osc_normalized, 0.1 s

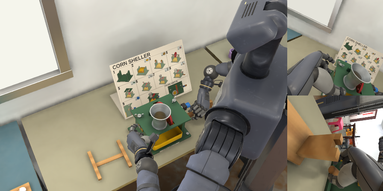R 241 -241 844, 49 41 -77, -64 77 0, 18, tips 15 24 124, 15 70 125, 6 44 74, -10 40 66, -21 39 60. L 349 69 1041, -7 -86 -50, -100 9 -1, 54, tips 14 0 125, 15 -94 126, 6 -44 74, -10 -41 66, -21 -39 60. Base. Camera 65 708 2071, 27 -59 -76, -90 -43 1

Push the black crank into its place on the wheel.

[-0.004, 0.002, -0.001, 0.000, 0.000, 0.000, 0.65, 0.006, -0.003, 0.002, 0.000, 0.000, 0.000, 0.000, 0.000, 0.000, 0.000, 0.000, 0.000, 0.000, 0.000, 0.000, 0.000, 0.000, 0.000, 0.000, 0.000, 0.000, -0.12, 0.000, 0.000, 0.000, 0.000, 0.000, 0.000, 0.000, 0.000, 0.000, 0.000, 0.000, 0.000, 0.000, 0.000, 0.000, 0.000, 0.000, 0.000]
